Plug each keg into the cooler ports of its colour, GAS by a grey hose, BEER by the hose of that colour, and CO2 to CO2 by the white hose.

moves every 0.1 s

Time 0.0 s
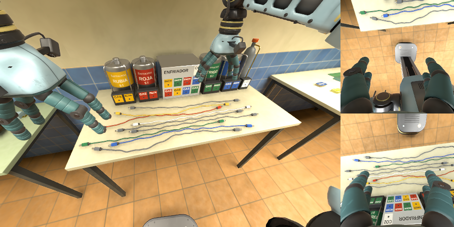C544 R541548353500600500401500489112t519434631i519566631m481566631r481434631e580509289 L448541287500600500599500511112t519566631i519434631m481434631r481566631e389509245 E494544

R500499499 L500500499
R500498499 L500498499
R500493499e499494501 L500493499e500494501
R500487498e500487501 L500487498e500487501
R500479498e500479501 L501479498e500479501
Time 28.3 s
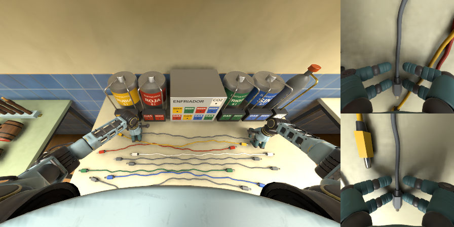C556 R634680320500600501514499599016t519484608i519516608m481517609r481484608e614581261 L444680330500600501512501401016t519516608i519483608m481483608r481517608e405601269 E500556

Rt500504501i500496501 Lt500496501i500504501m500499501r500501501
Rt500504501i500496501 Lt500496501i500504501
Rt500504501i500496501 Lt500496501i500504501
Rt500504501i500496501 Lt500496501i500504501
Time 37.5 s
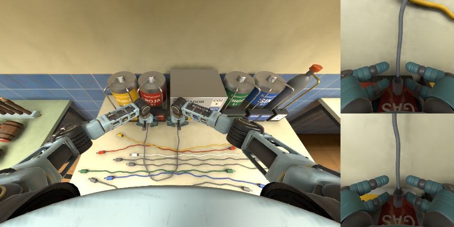C556 R510671344501600504400501495027t519478609i519522609m481522609r481478609e563591292 L461671343500600504400500500027t519521609i519478609m481478609r481522609e415593284 E500556

R500498496i500499500e501496502 L500499497r500499500
R501489495 L500496497
R503479491500501500500 L500491497
R512472480500507500500 L500485494
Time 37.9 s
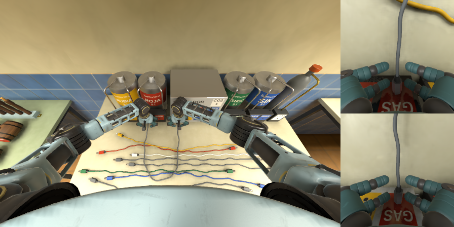C556 R511667342501600504400501496026t519479609i519522609m481521609r481479609e566590292 L461670342500600504400500500026t519521609i519479609m481479609r481521609e414592284 E500556

R524472469500515501500 L500480492
R541478459499522501500 L496479487
R555486456499526501500 L493480484
R566493459498527500500 L488484480
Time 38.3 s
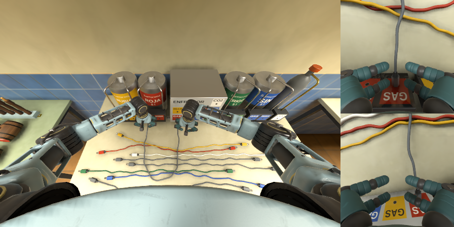C556 R525660329500600504402500521026t519479609i519521609m481521609r481479609e584590286 L460663338500600504400500500026t519521609i519479609m481479609r481521609e409591282 E500556

R572497463499527500500 L485488478499500500500
R574499467499526500500 L482490478
R575500469499525500500 L480491480
R575500469498525500500 L478489484499499500500
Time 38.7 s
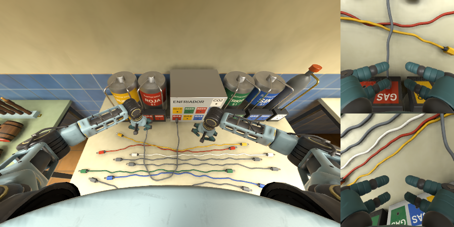C556 R550659318501600503413499550026t519479609i519521609m481521609r481479609e605586272 L453659331500600504400500500026t519521609i519479609m481479609r481521609e400589277 E500556

R574500469499524500500 L476488488e480487491
R573500468499524500500 L474487493498500500500
R573500467499524500500 L474486496
R572500466499524501500 L474486499498500500500
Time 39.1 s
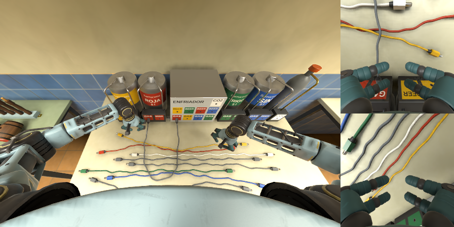C556 R572660309501600502429499570026t519479609i519521609m481521609r481479609e619573256 L446656329500600503400500500026t519521609i519479609m481479609r481521609e393585274 E500556

R572499466499524501500 L474486499
R571499465499524500500 L473486499
R571499464499524500500 L472486499
R571499463499523500500 L472488499499500500500
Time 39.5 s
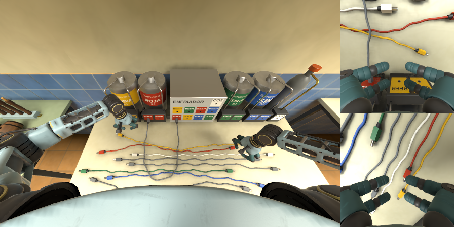C556 R600660296500600501455499589026t519479609i519521609m481521609r481479609e625556245 L435650329500600501400500500026t519521609i519479609m481479609r481521609e388580271 E500556

R570499463500523500500 L472489499
R571500464500523500500 L472493499
R569501464499524500500e499477486 L471497498499500500500
R564505466499523500500 L474502497
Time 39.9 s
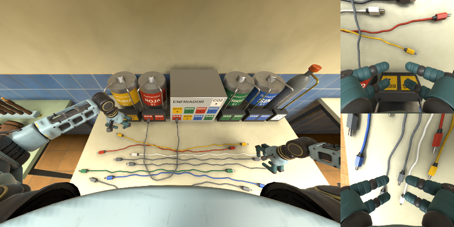C556 R624660284500600500482500598026t519479609i519521609m481521609r481479609e626544239 L426648329500600500400500500026t519521609i519479609m481479609r481521609e384576267 E500556

R556508470500521500500 L477506497
R543512476500517500500 L483507498
R531512483500513500500 L487507498
R517508490499508500500
